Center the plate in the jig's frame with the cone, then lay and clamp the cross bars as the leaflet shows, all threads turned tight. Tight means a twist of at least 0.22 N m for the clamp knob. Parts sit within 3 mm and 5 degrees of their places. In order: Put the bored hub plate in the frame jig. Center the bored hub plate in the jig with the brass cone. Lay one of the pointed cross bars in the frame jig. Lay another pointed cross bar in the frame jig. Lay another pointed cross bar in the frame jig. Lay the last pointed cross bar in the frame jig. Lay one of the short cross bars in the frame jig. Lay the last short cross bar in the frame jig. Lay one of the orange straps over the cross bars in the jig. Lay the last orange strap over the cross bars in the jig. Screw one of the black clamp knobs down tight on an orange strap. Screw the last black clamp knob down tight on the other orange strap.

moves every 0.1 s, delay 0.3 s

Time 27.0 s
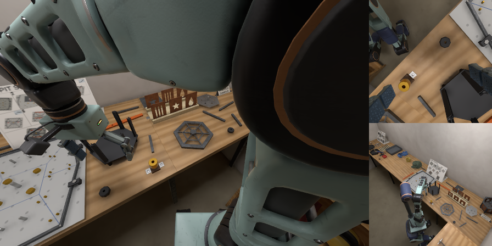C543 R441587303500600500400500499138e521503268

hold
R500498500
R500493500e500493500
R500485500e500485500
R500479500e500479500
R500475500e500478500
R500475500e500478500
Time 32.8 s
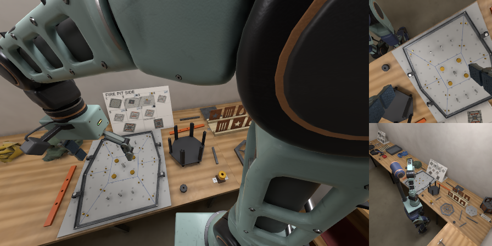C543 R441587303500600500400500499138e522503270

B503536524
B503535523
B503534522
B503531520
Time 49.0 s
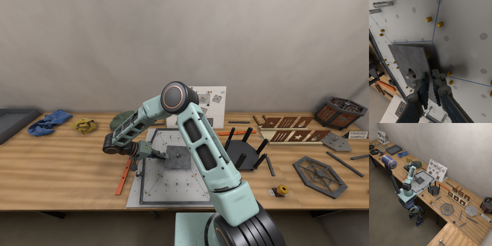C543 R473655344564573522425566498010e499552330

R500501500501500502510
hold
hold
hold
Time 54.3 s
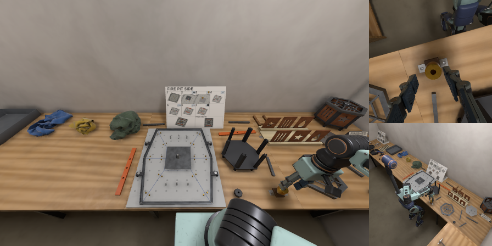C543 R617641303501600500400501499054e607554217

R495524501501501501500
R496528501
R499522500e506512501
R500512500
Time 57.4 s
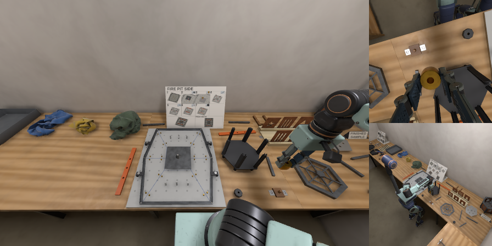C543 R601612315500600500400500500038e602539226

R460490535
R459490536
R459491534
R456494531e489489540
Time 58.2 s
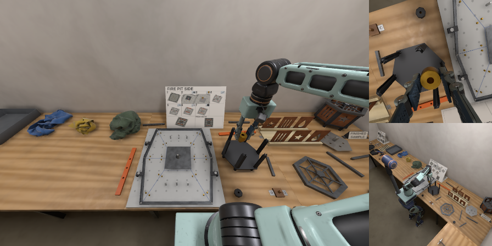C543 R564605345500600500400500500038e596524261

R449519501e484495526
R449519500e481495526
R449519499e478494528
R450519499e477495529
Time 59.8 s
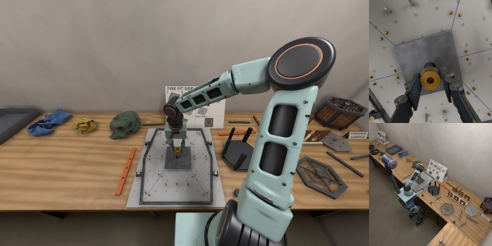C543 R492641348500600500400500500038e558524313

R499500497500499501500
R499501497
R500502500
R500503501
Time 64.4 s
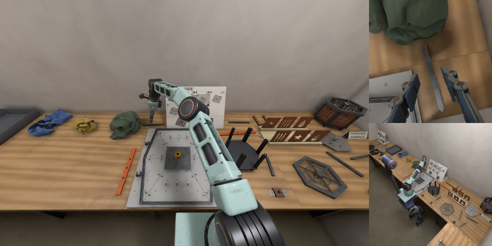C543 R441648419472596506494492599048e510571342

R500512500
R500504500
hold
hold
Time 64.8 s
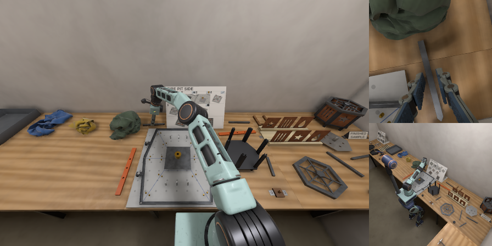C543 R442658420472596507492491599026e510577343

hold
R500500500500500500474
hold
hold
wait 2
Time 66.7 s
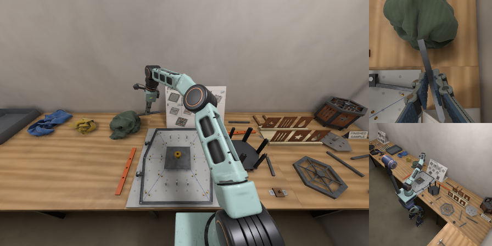C543 R439625412468595505470485594012e515558340

R508509467498456497500e493511502
R521520475499456497500e501513507
R532530483499456497500
R539536490498457497500
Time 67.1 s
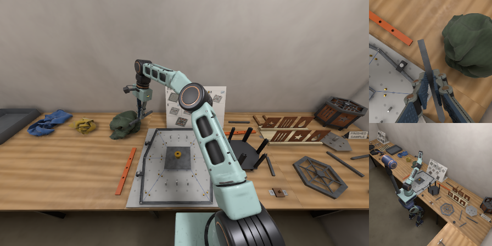C543 R435620395474596487425488565012e511556338

R544541492498456497500
R543541494499458497500
R535536495500466498500e515510507
R524531496500475499500
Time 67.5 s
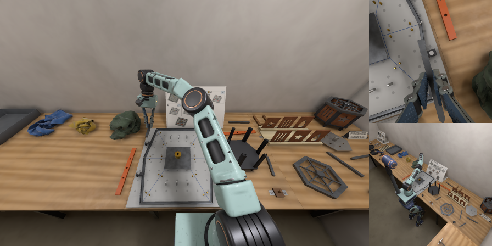C543 R449634386493596473400492497012e514562340

R513519498500486499500
hold
R500499500
R500499500500500500500
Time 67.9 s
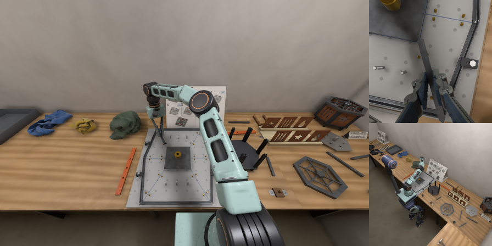C543 R462648384507596473411494455012e520566343

hold
R500500500
R499504500501501498500
R499508499502501496500
R499510499
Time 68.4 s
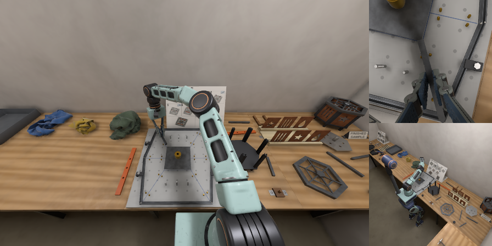C543 R463650384509596474413495452012e520567343

R501509500
R502506499
R502503497
R501502498
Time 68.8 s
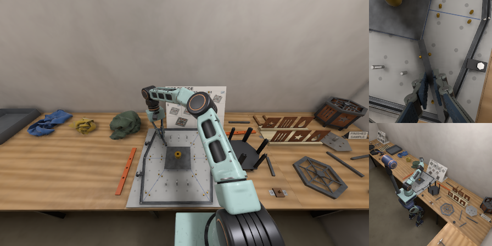C543 R463653384512596475412499452012e518568343

R500503500
R500504500
R500504500
R500502500
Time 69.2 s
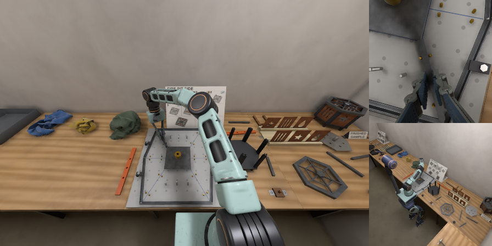C543 R464655383512596475412499452012e519568344

hold
hold
R500503500500500500514
hold
hold
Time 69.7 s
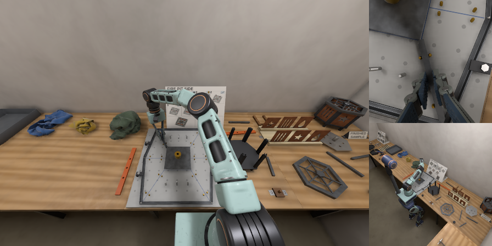C543 R463656383512596475412499452012e519569344

hold
hold
hold
hold
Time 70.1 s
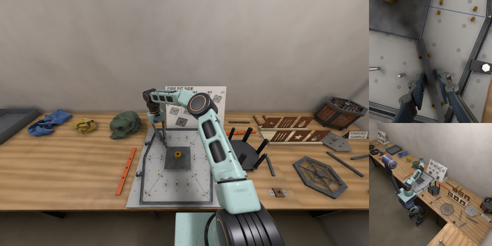C543 R463657383512596475412499452027e519569344

hold
R502482500501506500500
R506465502502513500500
R520459509503522501500e528474495
R535466517504529502500e541475496
R547475523504532501500
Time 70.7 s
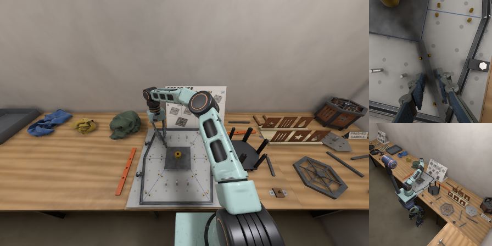C543 R464652383511596475409499458027e520567343

R551483524503531500500
R551488524503529500500
R552488525504528500500
R552488525504528499500e530491491
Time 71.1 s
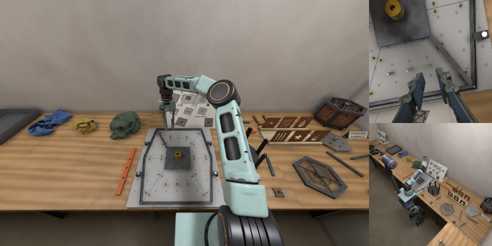C543 R480639391500598479400499499027e534555341

R552489524503528498500
R551489525503528498500
R552489525503528497500
R544496521503526497500
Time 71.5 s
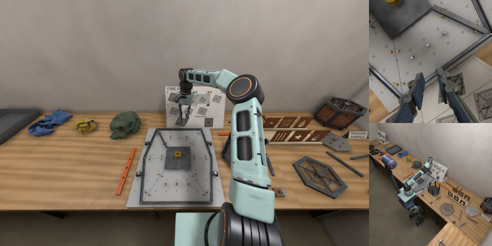C543 R500634401493599485407499536027e549550337

R533503516502523497500
R519504509502514498500
hold
hold
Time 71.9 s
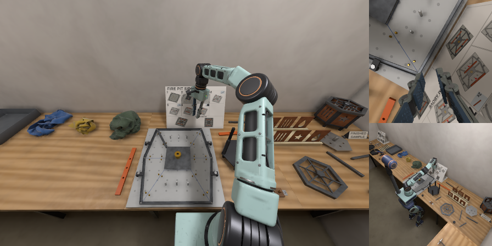C543 R522631412492599493432500573027e556548335

hold
hold
hold
hold
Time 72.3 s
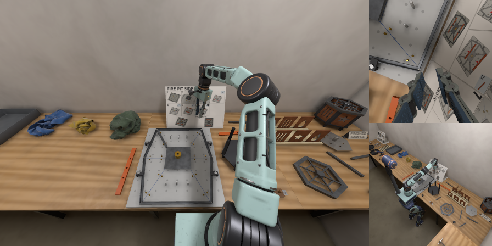C543 R525631413492600495438499579027e557548334

R499500500
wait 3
B499499500
B496494500
B491486501
B487478501
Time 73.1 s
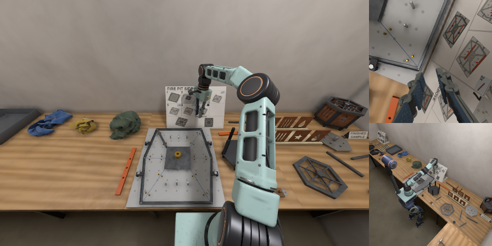C543 R525631413492600495438499578027e557547334

B483473500
B481469500
B480468501
B480467501
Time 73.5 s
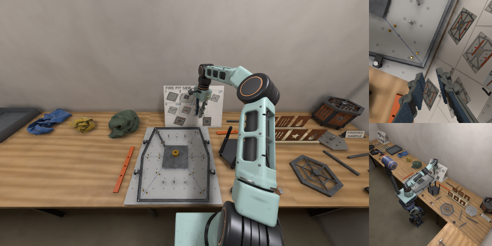C543 R525631413493600495438500578027e559547333

B480468501
B482472501
B485477500
B490483500
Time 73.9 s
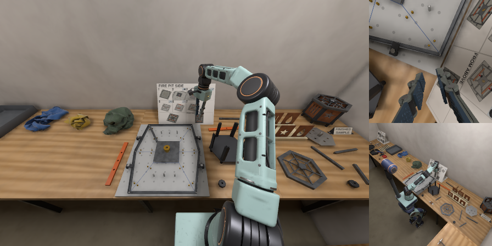C543 R525631413492600495438499578027e559547333

B494490500
B499495500
B505494500
B513487500
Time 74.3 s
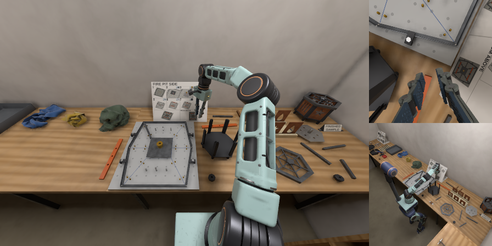C543 R525631413492600495438499578027e557547334

B519479500
B524472500
B526470500
B526471500
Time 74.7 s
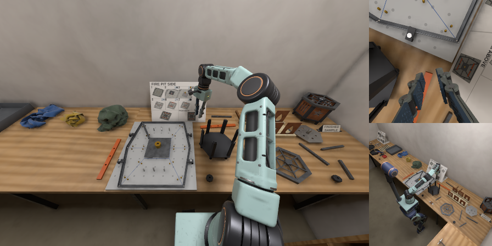C543 R525631413493600495438499578027e558547335

B523474500
B517480500
B509489500
R499499499500500500500
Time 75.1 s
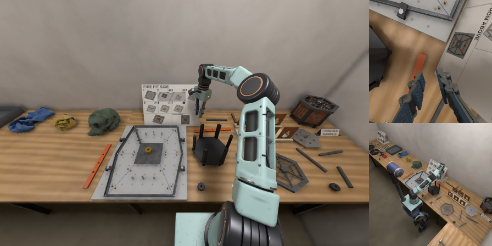C543 R525631413492600495438499578027e557547334

hold
hold
hold
hold
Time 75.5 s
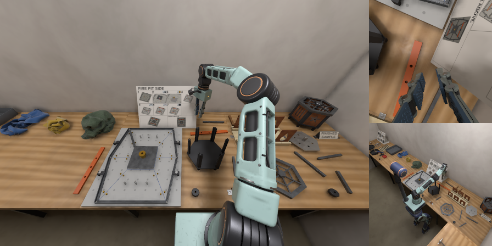C543 R525631413492600495438499578027e557548334

R508504504500505499500
R517508508501510499500
R524511511501514499500
R528512512501516498500
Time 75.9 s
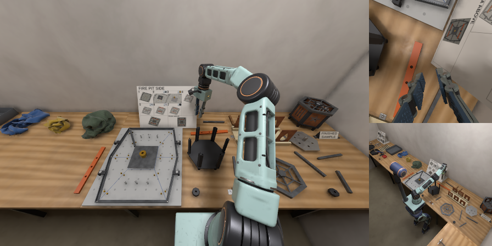C543 R525631413492600495438499579027e557548334

R529513514501517498500
R529514514501517498500
R529513514501517497500
R528513513501517497500
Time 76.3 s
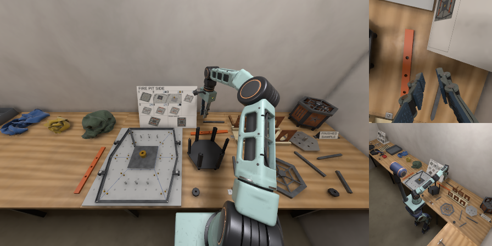C543 R536636418494600497457500590027e558550335

R527514513501517497500
R526515512501517497500
R520515510500515498500
R514514507500512498500
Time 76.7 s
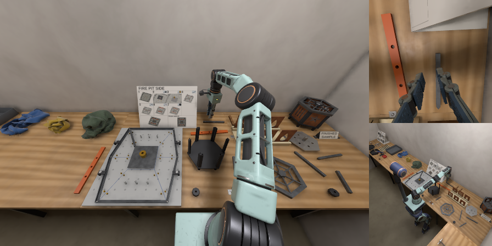C543 R548642424497600499481500598027e559556338

R508510503500507498500
R502503501501502499500
hold
hold
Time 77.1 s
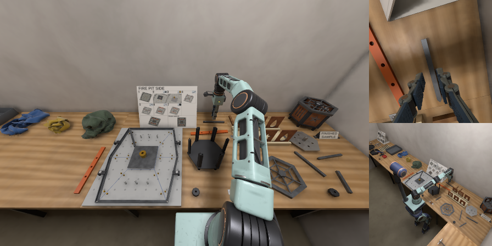C543 R556648428500600499501501600027e558564341

R500513501
R500526501e505515504
R500530501e504516504
R500523501
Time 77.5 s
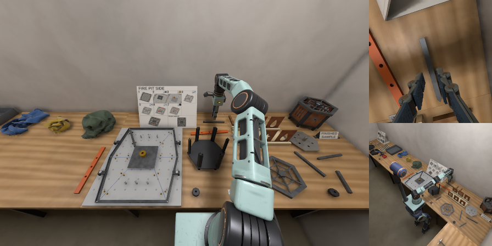C543 R556649428500600500502500600027e558564341

R499512500
hold
hold
R500500500
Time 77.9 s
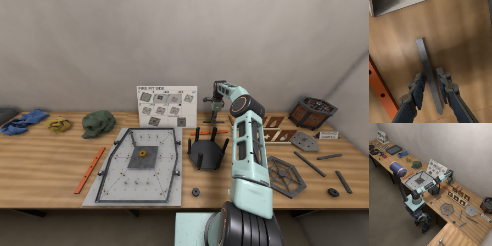C543 R556660428500600500502500600027e559570343

R500501500500500500474
hold
hold
hold
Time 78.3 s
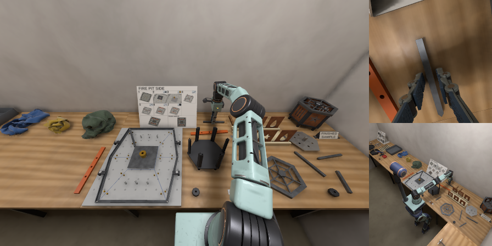C543 R556660428500600500502500600027e560570343

hold
hold
hold
hold
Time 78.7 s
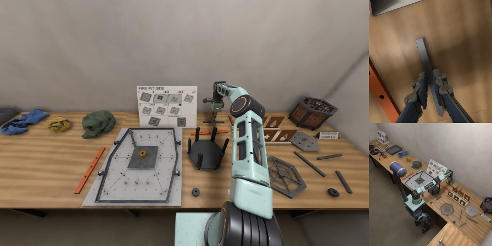C543 R556661428500600500502500600012e560570343

R500482500500498501500
R499464499500495501500
R493452496500490500500
R483455492500485499500
R470466486500484500500
R460479480499484500500e498471486
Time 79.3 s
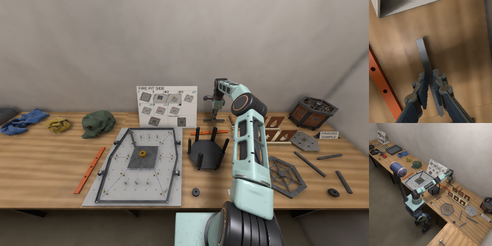C543 R556653428499600500498500600012e560566341

R455492477499485500500
R454499477500486500500
R453501477500487501500
R453500477499487501500
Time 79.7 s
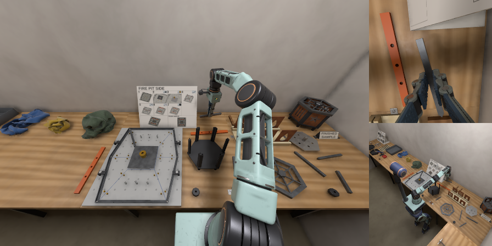C543 R544639422500600501476499597012e558553337

R452500476499487501500
R453501476500487500500e488490496
R453501476500487500500e488492497
R453501477500487500500e485493498
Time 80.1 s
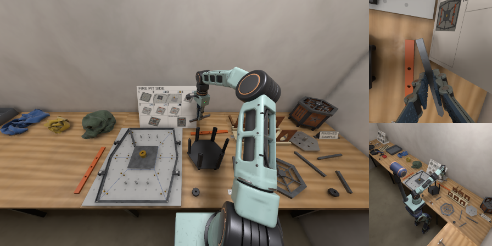C543 R524639412500600500456500590012e554544333

R453500477500487501500e484494499
R453501476499486501500e483496500
R453500476500486500500e481498501
R452501477500487500500
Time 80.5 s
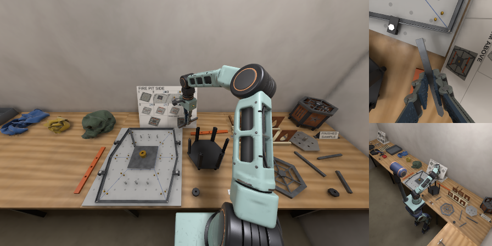C543 R504639402500600501440500580012e548540331

R453506477500486500500
R458513479500485501500
R469523484500485501500
R483528491500488500500
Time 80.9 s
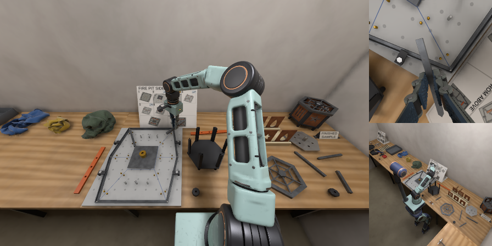C543 R483640391500600500425500566012e540538331

R492520497499493500500
R498507499
hold
hold
